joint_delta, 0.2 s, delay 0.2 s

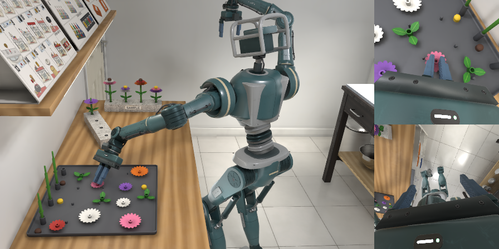R joints 160 15 -131 66 -26 109 -143, 395 -132 485, 0 0 -100, 0 -100 0, 110. L joints 75 117 -107 95 -135 70 114, 90 772 29, -32 64 -70, 90 44 0, 12. Torso joints 384. Base. Camera -1088 1168 899, 73 -51 -45, -56 -83 4

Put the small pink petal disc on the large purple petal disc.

R502505499517499489504500 L530515509511494526473488 T506 B500500500
